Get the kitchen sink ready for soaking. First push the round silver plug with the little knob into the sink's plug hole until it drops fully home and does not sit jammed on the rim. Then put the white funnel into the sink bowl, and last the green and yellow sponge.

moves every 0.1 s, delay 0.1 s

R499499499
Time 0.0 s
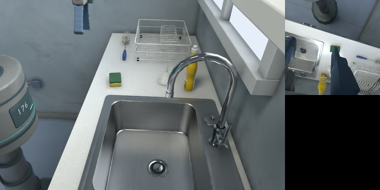C536 R446590484500600500505500600090e385469438

R504501497
R512505493501501499495
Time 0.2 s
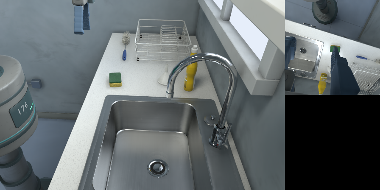C536 R446591484500600500505500600090e385469438

R523510489503502497500
R534515485503503495495
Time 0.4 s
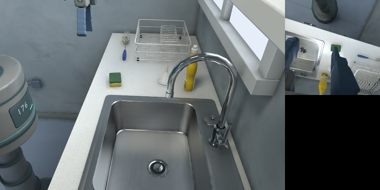C536 R450592482501600501506499600085e386470438

R541518482503503495500
R545519480503503494496
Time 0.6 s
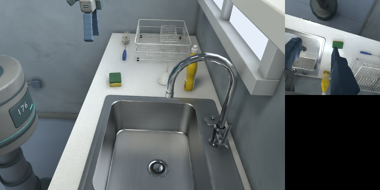C536 R458596479505600503508497600080e390471438

R546520479502502493500
R546520479502502493496
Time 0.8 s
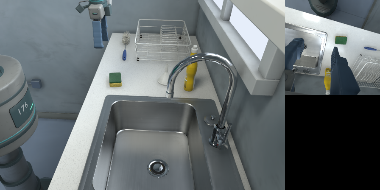C536 R468601474508600505510494599076e397473439

R547520480501501493500
R547520480501501492496
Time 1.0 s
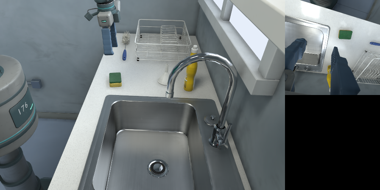C536 R478605470513599506511492599072e403476439

R547521480501500492500
R546520479501500492496
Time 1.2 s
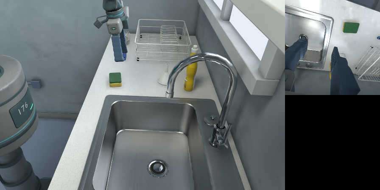C536 R488610466517598507511491599068e410480438

R547520479500500492500
R547520479500499492496
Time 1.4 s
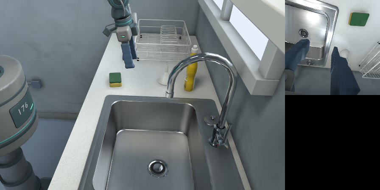C536 R498614462522597508510490599064e417484437

R547520480499499492500
R547520479499499492496
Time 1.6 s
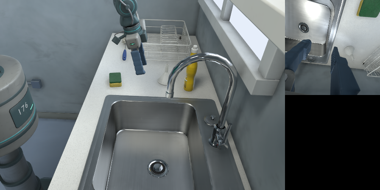C536 R508619457527596508509490599060e424489436

R547520480499499492500
R547520479499498492496
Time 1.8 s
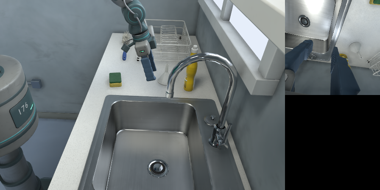C536 R518624453532595507508490599056e430494435

R547520479498498492500
R547519480498498492496
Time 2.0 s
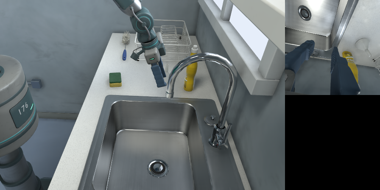C536 R529628448536593507506491599052e436500433

R547519480498497492500
R547520480498497492495
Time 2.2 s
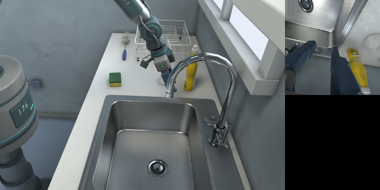C536 R536632445539592506504492600048e442507431

R547520480497497492500
R547520480497498492497
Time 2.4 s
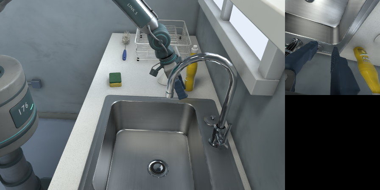C536 R549638440545589505501494600043e447515429

R546519480497498492500
R543518481497497492500
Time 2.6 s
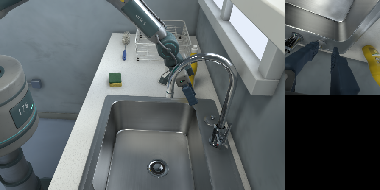C536 R559642435549587504499496600040e452524427

R536514485498497494500
R526510490498498495500
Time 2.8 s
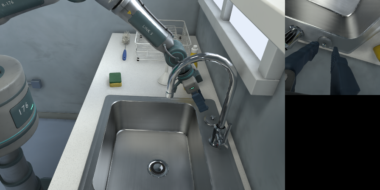C536 R568646431553585503497498600040e456533425

R515504494
R506501497499500498497
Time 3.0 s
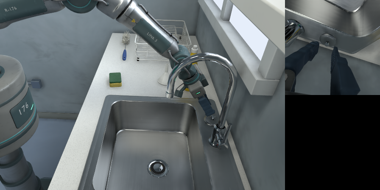C536 R573648429555584503495499600040e458540424

R501498499500500499497
R499498500500500499500
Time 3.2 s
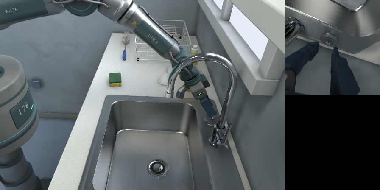C536 R574649428555583503495500600037e458542423

hold
hold
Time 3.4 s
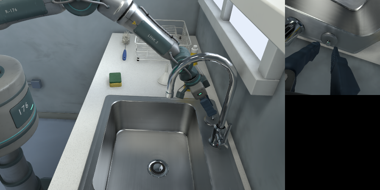C536 R574649428556583503495500600037e458541423

hold
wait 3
R498497500
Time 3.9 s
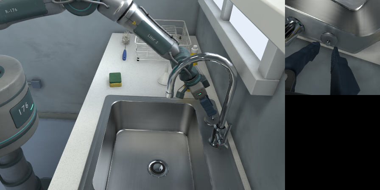C536 R574649429556583503495500600037e458541423

hold
R498497500
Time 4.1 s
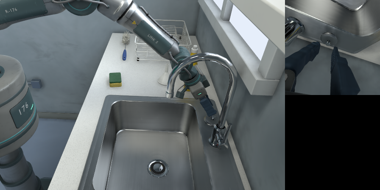C536 R574648429556583503495500600037e458541423

hold
hold
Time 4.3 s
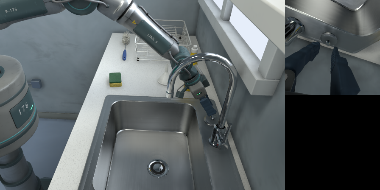C536 R574648429556583503495500600037e458541423

hold
R503503498
R508509497
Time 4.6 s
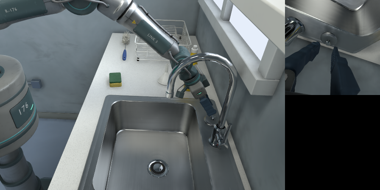C536 R574648429556583503495500600037e458541423

R512516497
R513520497
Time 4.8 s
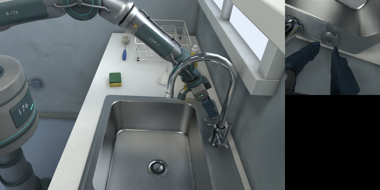C536 R576651428556583503496500600037e459545423

R509519497
R504514498
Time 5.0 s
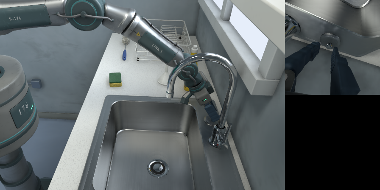C536 R579656427556583503496500600037e461552423

R501506499
hold
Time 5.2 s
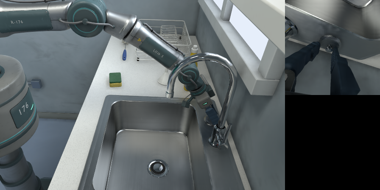C536 R580659427556583503496500600037e461557422

hold
R498500500500501500463
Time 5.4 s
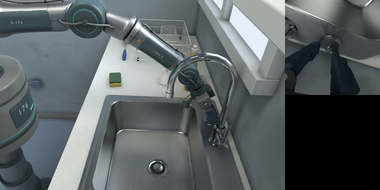C536 R580659427556583503495500600037e461558422

hold
R498500500500500500500
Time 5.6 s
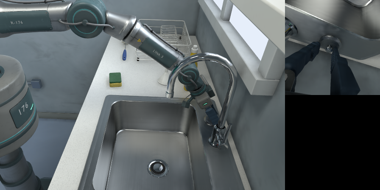C536 R580659427556583502496500600037e461558423

hold
hold
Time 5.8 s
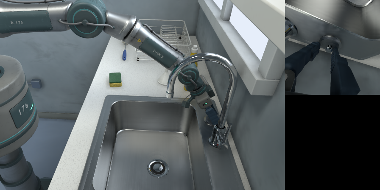C536 R580659427556583502496500600037e461558423

hold
hold
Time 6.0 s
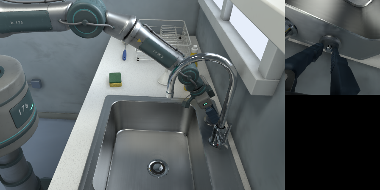C536 R580658427556583502496500600020e461558423

hold
R498499500
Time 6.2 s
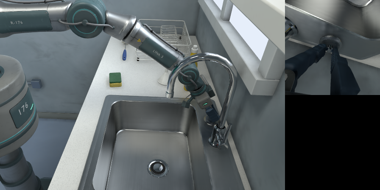C536 R580658427556583502496500600019e461558422

R495493499
R493485498
R493478496
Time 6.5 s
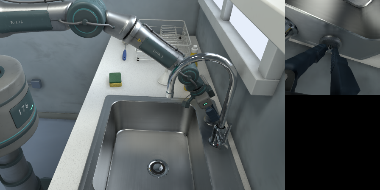C536 R580658427556583502496500600019e461556422

R492479496500501500500
R494487497
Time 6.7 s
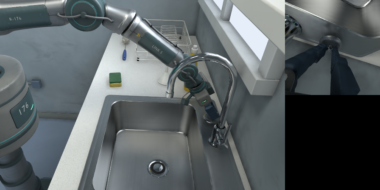C536 R579654426556583502496500600019e460551422

hold
R499498500
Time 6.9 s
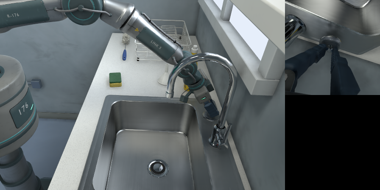C536 R577651426556583502497500600019e460547422

hold
hold
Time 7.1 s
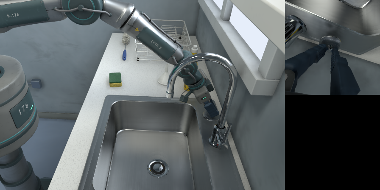C536 R578651426556583502497500600019e460547422

hold
R490498499
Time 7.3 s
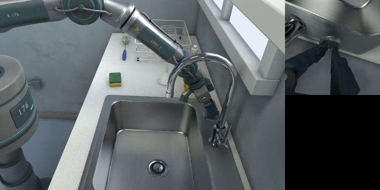C536 R578651426556583502497500600019e460547422

R479497499
R466497498500500501500
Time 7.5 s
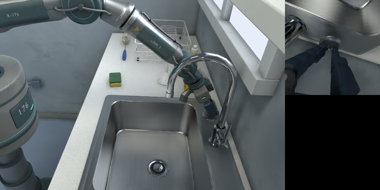C536 R576651426556583502497500600019e459546422

R456499498
R451506497
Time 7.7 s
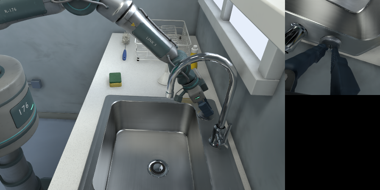C536 R570651425556583502497500600019e458539422

R451512497500500502500
R460516496
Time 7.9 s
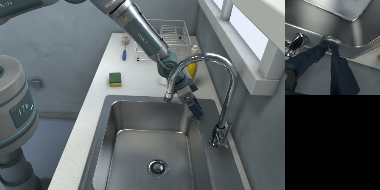C536 R560652425556583502497500600019e455531422

R471516498
R476516498
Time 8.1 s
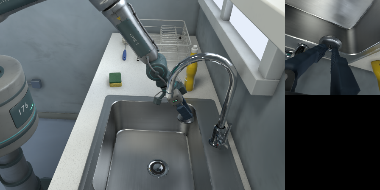C536 R551655425555584502497500600019e454528422

R475518498
R469526498500500501500
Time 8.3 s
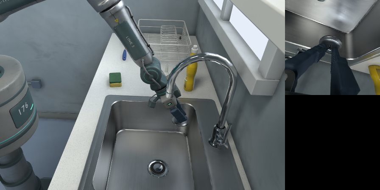C536 R546659424554584502497500600019e454528422

R464533497500500502500
R462537497
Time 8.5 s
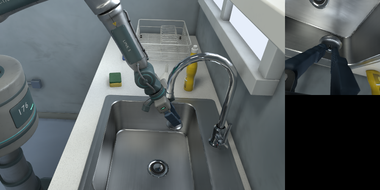C536 R540664424554584502497500600019e455529422

R463537496500500501500
R466535496500501501500
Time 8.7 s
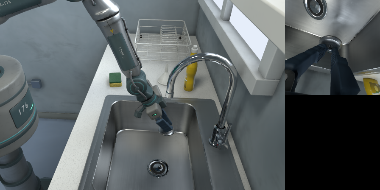C536 R532673424553585502497500600019e456532421

R470532497
R477524497
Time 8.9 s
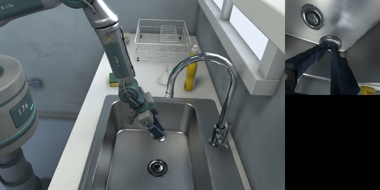C536 R525681423552585502497500600019e457537421

R484515498
R492506499500500501500
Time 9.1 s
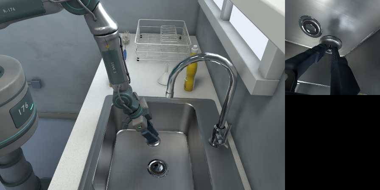C536 R520687423552585502498500600019e458541421

R496501500
hold
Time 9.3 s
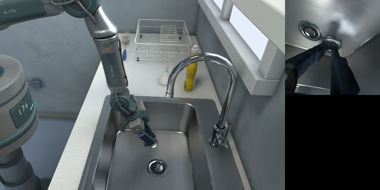C536 R518689422552586502498500600019e459542421

R499499500
hold
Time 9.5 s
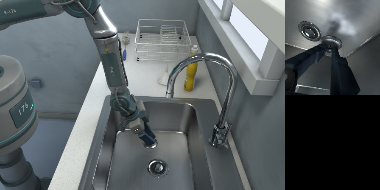C536 R518689422551586502498500600019e459542421

hold
R502501492500501500500
R506503482500503499500
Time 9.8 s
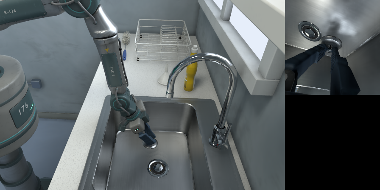C536 R518689422551586501498500600019e459542421

R511506471500505499500
R513510463500507500500
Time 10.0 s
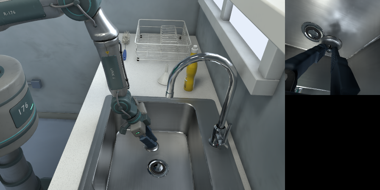C536 R520690417552586500500500600019e459543418

R514514461500507500500
R513517464500506500500
